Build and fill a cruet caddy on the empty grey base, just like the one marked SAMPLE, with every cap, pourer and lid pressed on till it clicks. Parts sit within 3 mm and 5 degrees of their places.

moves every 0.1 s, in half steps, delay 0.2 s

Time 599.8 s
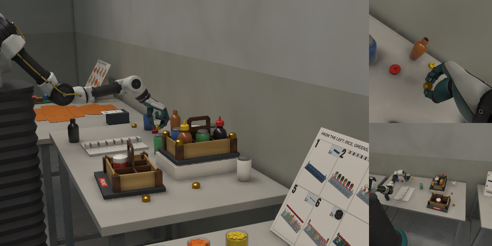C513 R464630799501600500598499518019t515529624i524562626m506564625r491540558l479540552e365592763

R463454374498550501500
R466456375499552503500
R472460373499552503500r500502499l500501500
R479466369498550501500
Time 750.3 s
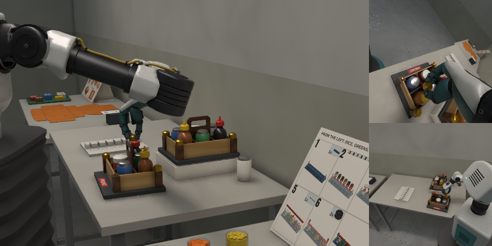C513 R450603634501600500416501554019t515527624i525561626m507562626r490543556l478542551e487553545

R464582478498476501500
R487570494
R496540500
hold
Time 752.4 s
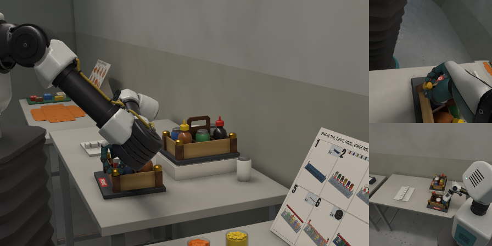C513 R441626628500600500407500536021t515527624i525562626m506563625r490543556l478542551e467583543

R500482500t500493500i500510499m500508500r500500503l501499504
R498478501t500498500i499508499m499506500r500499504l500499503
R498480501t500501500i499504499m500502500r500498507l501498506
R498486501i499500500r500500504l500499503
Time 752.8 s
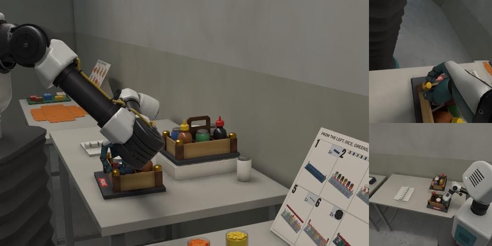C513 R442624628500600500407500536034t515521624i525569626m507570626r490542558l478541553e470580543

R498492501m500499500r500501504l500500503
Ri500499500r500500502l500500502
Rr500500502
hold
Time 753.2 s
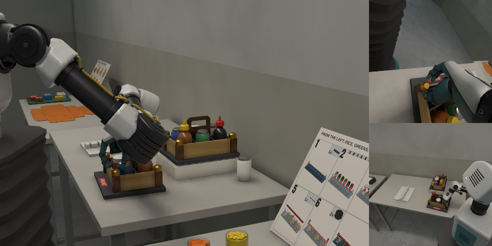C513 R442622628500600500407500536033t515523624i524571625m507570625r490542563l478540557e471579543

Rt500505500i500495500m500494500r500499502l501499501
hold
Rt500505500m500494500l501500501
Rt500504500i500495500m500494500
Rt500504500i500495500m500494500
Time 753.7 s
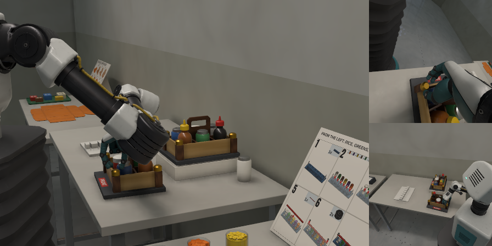C513 R442622628500600500407500536024t515527624i524566625m506565626r490540566l479539559e471579543

Rt500504500i500495500m500494500
Rt500504500i500495500m500495500
Rt500504500i500495500
Rt500504500i500496500
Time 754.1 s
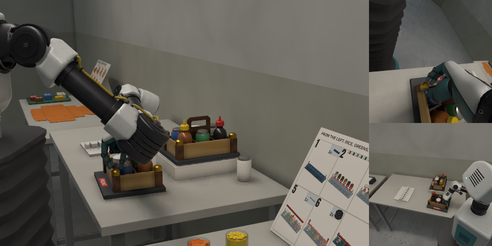C513 R442622628500600500407500536013t515532624i524561625m506558626r490540566l479539560e471579543

Ri500499500
Rt500504498i500498499m500497498r500500499l500500499
Rt500502500i500499500m500500499r501500500l500499500
Rt500504499i500497499m500498499r500500499l500500499
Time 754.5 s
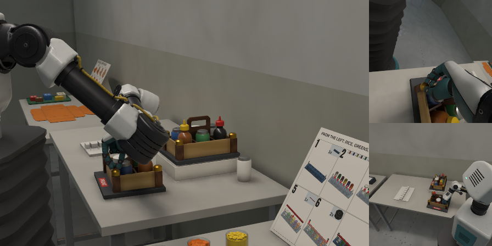C513 R442622628500600500407500536003t515538624i524556625m506555625r490540566l479539559e471579543

Rt501509498i499495499m500496499r500500497l500501498
Rt501513495i498493497m499494497l501500497
Rt499497501i500502501m500502501r500500501l500500501
hold
R498500501l500500502
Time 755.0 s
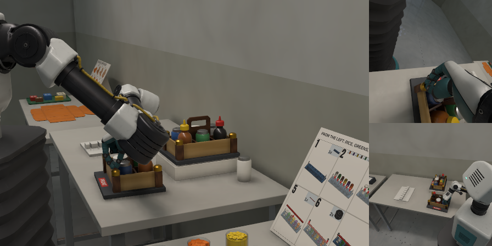C513 R442622628500600500407500536000t516544622i523553624m506552623r490540563l479539557e471579543

R498504501r500500501
R497508502m500501500
R496510500
R497514499
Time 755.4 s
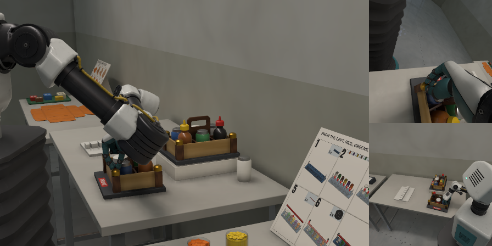C513 R442623628500600500407500536002t515538624i523555625m506555625r490540566l479539559e470580544

R500518500500500500500m500502502
Rm500503502
Rm500503503
Rt501500501m500504503
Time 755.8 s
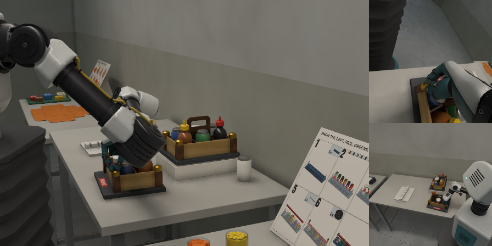C513 R441624628500600501407500536002t514537624i523555625m506554623r490540566l479539559e469581544

hold
R502512499t501493501i501508500m500512504
R501494502t502478500i502523500m500523503
R502468503498502501500t502469499i500524500m500532502
R511432510500508500500t500478499i499516500m500531500
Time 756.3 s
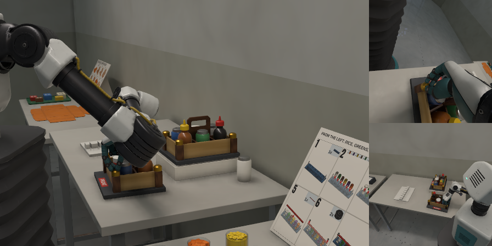C513 R442623628500600501407500536016t515531625i524564626m506560625r490540566l479539559e470580543

R526410519500520500500t499493500m500509499
R557420537500538500500t499502500m500496499
R586440557500556500500
R605458568500566500500
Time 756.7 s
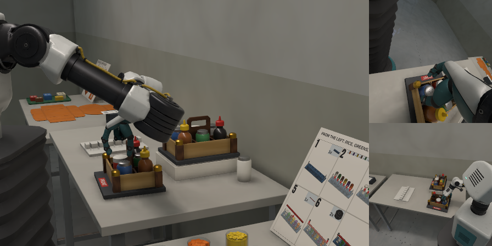C513 R449608632501600500413500550055t515512624i523580626m506584625r490540566l479539559e484559544

R610468572500570500500m500498500
R612474571500572500500
R612476569500572500500
R616480559502572499500
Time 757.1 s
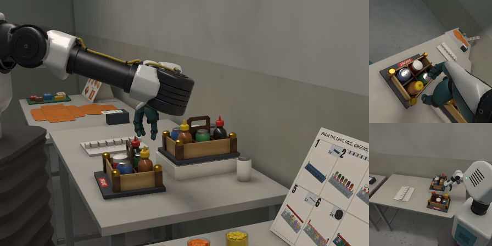C513 R472601647500600500449500586051t515514624i523580626m506580625r490540566l479539559e487554548

R621484549501574497500
R625490532499574498500
R629494520499576498500
R631498509501574497500
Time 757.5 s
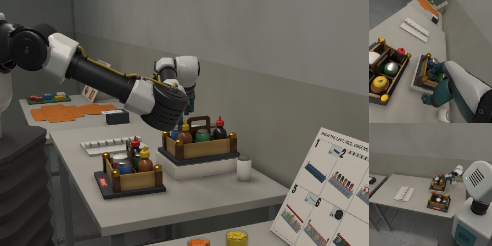C513 R499597657499600500500500600051t515514624i523580626m506579625r490540566l479539559e482564556

R633500504501572497500
R633506501499572498500
R627516502499570498500
R601542502499558498500
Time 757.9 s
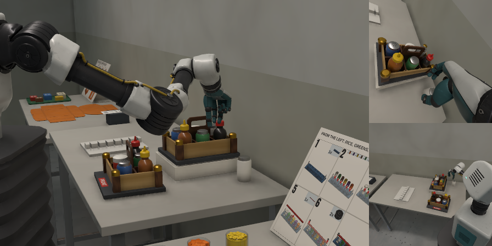C513 R528597659499600501551500586051t515514624i523580626m506579625r490540566l479539559e478567569

R575564502498544497500
R545576500498530497500
R516578499498514497500
R496562498
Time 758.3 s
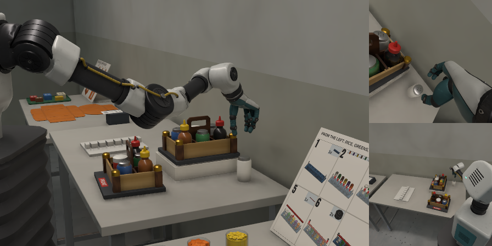C513 R546609659499600501577500564051t515514624i523580626m506579625r490540566l479539559e472567585

R492532498
R493506497
hold
hold
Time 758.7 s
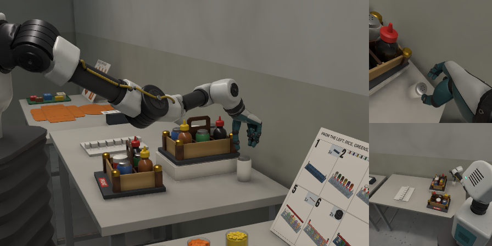C513 R546617659500600500578500563051t515514624i523580626m506579625r490540566l479539559e469568587

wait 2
R495496496
hold
R497494495
hold
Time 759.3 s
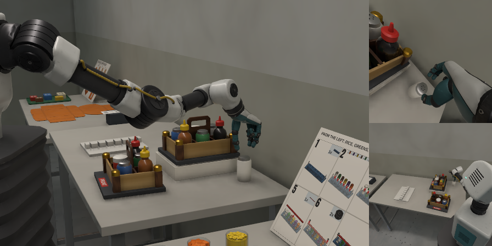C513 R546618659500600500578500563051t515514624i523580626m506579625r490540566l479539559e469569587

hold
R495506496500494500500
R495516496500488500500
R497524495500488500500
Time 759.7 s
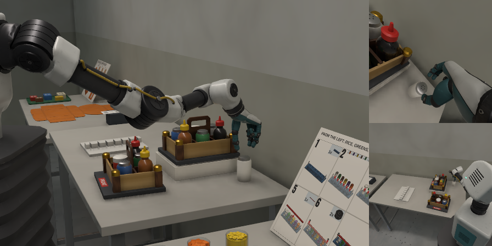C513 R546618659500600500578500563051t515514624i523580626m506579625r490540566l479539559e469569587

R496526498500490500500
R496530498
R494528499
R493516497
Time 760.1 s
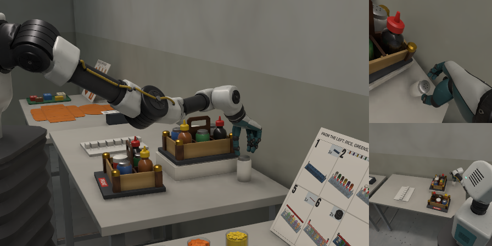C513 R546624659500600500572501569051t515514624i523580626m506579625r490540566l479539559e469568589

R496500498
hold
hold
hold
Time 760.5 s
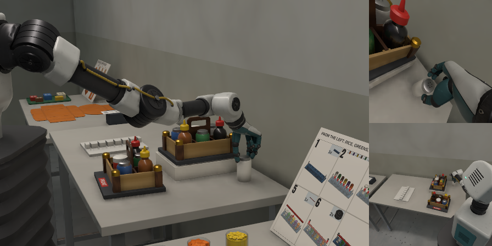C513 R546627659500600500572500569051t515514624i523580626m506579625r490540566l479539559e468568590

hold
hold
R497494495
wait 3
Rt500505500i500495500m500495500
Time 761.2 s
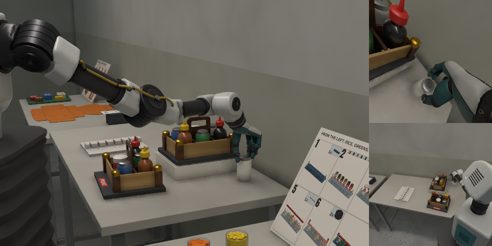C513 R546627659500600500572500569051t515514624i523580626m506579625r490540566l479539559e468568590

hold
Ri500495500m500495500
Rt500504500i500494500m500495500
Ri500494500m500495500
Rt500503500i500494500m500495500
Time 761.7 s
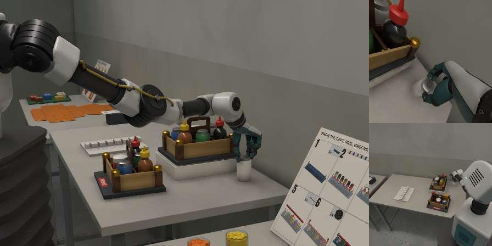C513 R546627659500600500572500569040t515519624i523574626m506573625r490540566l479539559e468568590

Rt500499500i500499500m501500500
Rt500507499i500497499m500498499r500500499
Rt500508499r500500498l500500498
Rt500508499i500496499m500496499r500500497
Rt501508499i500496499r500500497l501500498
Rt501509499i499495499m500495499r500500497l501501498
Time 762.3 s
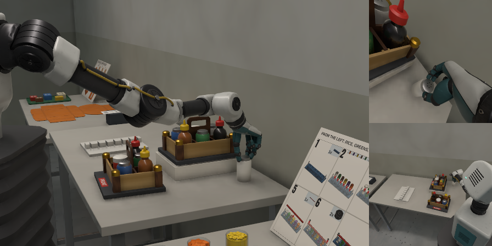C513 R546627659500600500572500569035t515521624i524570625m506571625r490540565l479539558e468568590

Rt501510498i499494499m500494498l501501498
Rl501498500
Rl501498500
Rm500494499l501499501
Ri499495499r500501499l501499501
hold
Rl501499501
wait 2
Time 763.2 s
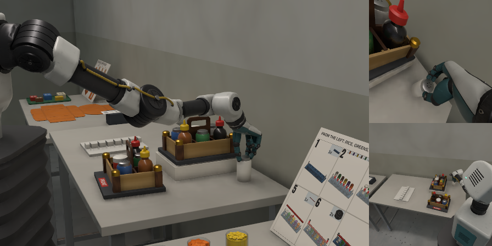C513 R546627659500600500572500569034t515521624i523569625m506570625r490541561l480537557e468568590

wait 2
R495476496
R495450496
R496412498l500499502
R496384498
R498368497
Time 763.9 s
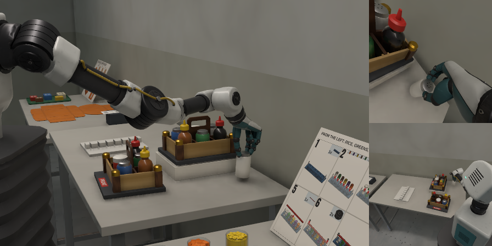C513 R546619659500600500572500569033t515521624i523569625m507569625r490541561l480537558e470569585

R494366499l501499501
R484366501501496502500l501499501
R468374501500494500500l501499501
R434400504500486500500
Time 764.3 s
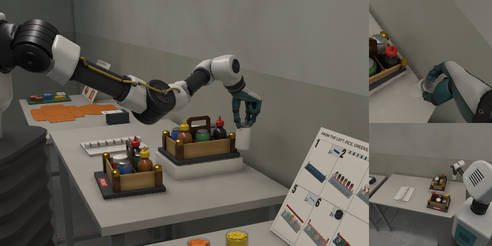C513 R545592659500600500572500570033t515521624i523569625m507569625r490541561l480535559e476563583

R400432507500480500500
R378462509500476500500
R372486510501474502500
R367498514499472503500
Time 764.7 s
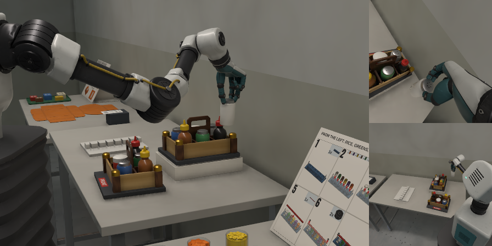C513 R527577661501600500562499578033t515521624i523569625m507569625r490541561l480535560e478563577

R369498514499472503500
R368498515499472503500
R369498514499472503500
R368498515501472502500
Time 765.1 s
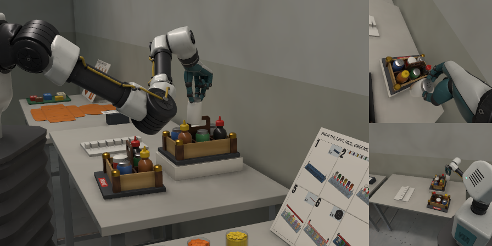C513 R499577663500600500546500589033t515521624i523569625m507569625r490541561l480535560e473571575

R368498515500472500500
R369498514500474500500
R367498514498474501500
R369500514498472501500
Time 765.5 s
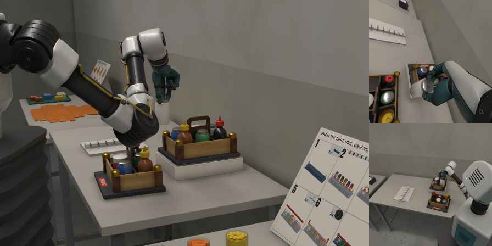C513 R472578667500600500527499596033t515521624i523569625m507569625r490541561l480535560e457583585

R374506514500474500500
R392524509500478500500
R414540507500482500500
R443554503500488500500
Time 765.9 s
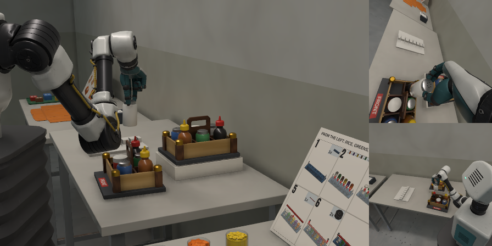C513 R446581670500600500509500600033t515521624i523569625m507569625r490541561l480535560e430591595

R465564501499492503500
R483570499
R493570500
R497564499
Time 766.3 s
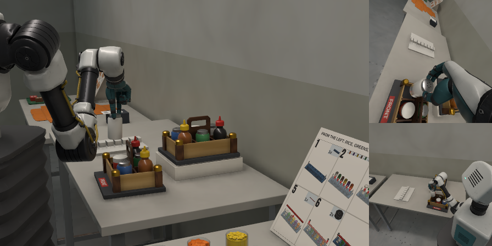C513 R437595671499600500502500600033t515521624i523569625m507569625r490541561l480535560e420597590

R496558498
R496532498502500499500
R496508498
hold
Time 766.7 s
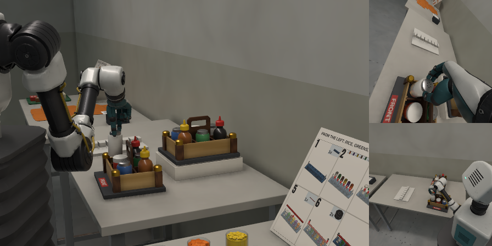C513 R437607671499600500502500600033t515521624i523569625m507569625r490541561l480535560e418600583

hold
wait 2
R500496500
hold
hold
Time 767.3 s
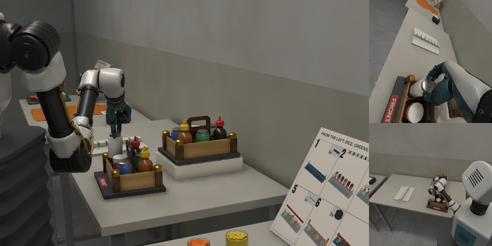C513 R437607671500600500502500600033t515521624i523569625m507569625r490541561l480535560e418600583

hold
R499498503502500496500
R500500504506500494500
hold
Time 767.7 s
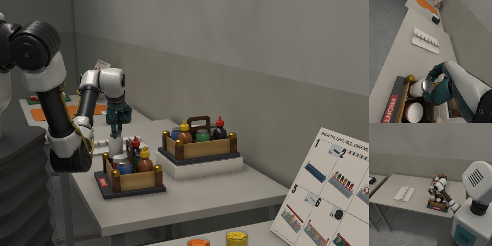C513 R438607671500600500502500600033t515521624i523569625m507569625r490541561l480535560e418600583

R500496500
R500494500502500499500
hold
hold
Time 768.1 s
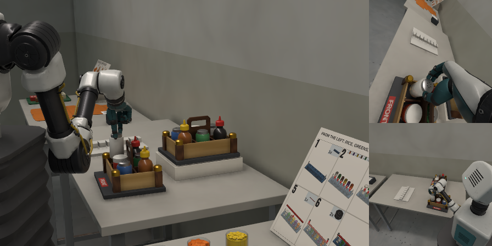C513 R438608672502600503502497600033t515521624i523569625m507569625r490541561l480535560e418600582

R496518498501500497500
R495540496
R495552496
R496550498
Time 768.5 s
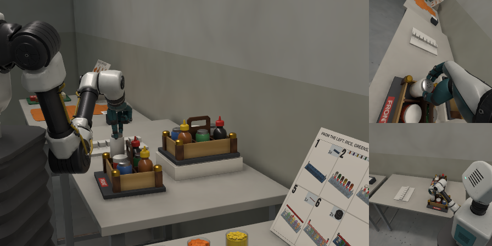C513 R438611672503600503502497600033t515521624i523569625m507569625r490541561l480535560e416601580

R496540498
R499526498
R499510498
hold
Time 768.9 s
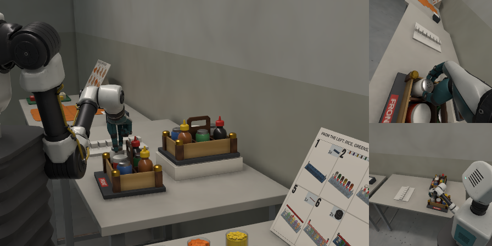C513 R438621671504600503502497600033t515521624i523569625m507569625r490541561l480535560e415603576

R497494499502500499500
hold
R497496499
hold
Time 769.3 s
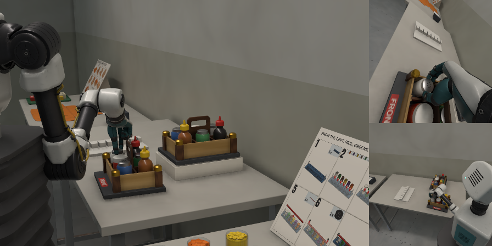C513 R438622671504600504502496600033t515521624i523569625m507569625r490541561l480535560e415603575

R497502499
R497504499
R497502499
hold
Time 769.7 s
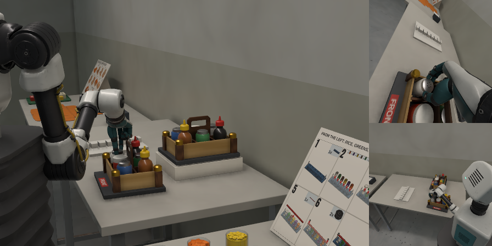C513 R438623672504600504502496600033t515521624i523569625m507569625r490541561l480535560e415603575

hold
R499502498t500507499i499496499m500496499
Rt500502500i500499500m500499500
Rt500499500i500501500m500501500
Rt500497500i500503500m500503500
Rt500495500i500505500m500505500
Rt500495500i500507500m500507500r500500502l500501500
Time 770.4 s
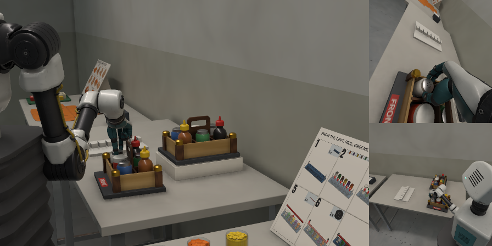C513 R438623671504600504502496600036t515520624i523571625m507571625r490541561l480535560e415603575

R497496499t500496500m500505500l500502501
Rt499500500i500502500r500500503l500502502
Rt500501500l500501500
Rt500502500r500500502l500501500
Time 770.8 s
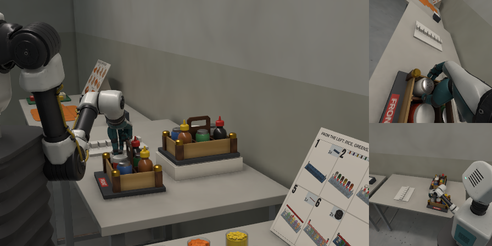C513 R438623671504600504502496600047t515515624i523577626m507577625r490541563l480536561e415603575

Rl500501500
Rr500500502l500501500
Rr500499501l500501500
R497494499
R497478499
R497458499l500501499
R494432506500498500500
R489414516500492500500
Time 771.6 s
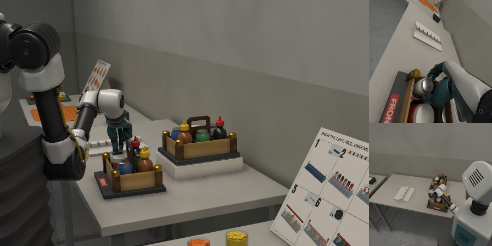C513 R438620671504600504502496600046t515517624i523577626m507577625r490540566l479538561e415603576

R476410544500478500500
R463418568499464498500
R452430585500456500500
R450444586500454500500
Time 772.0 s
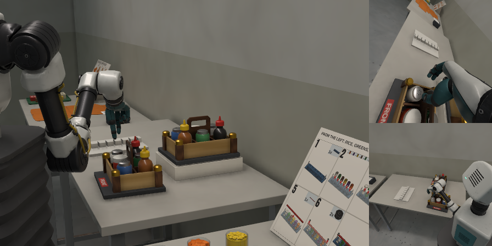C513 R435604678503600504491496599045t515517624i523577626m507577625r490540565l479539560e415596592

R460470568500464500500
R474494545500476500500
R487504517
R495500503503496501500
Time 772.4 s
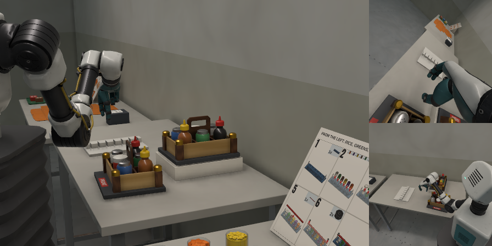C513 R426595694503600504463497593045t515517624i523577626m507577625r490540565l479539560e415586606

hold
hold
hold
hold
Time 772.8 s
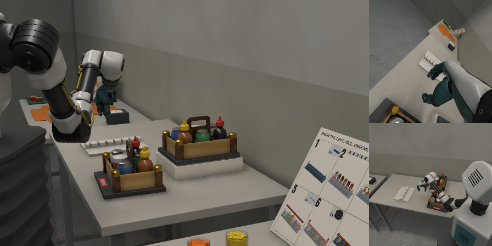C513 R425596696502600505459496591045t515517624i523577626m507577625r490540565l479539560e415585606

hold
hold
hold
hold
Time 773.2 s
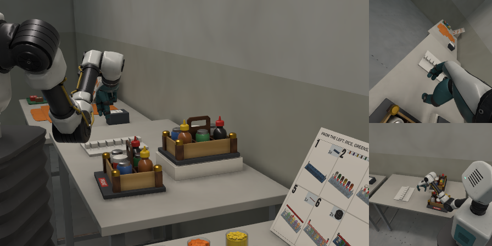C513 R425596696502600505459496591045t515517624i523577626m507577625r490540565l479539560e415585606

hold
hold
hold
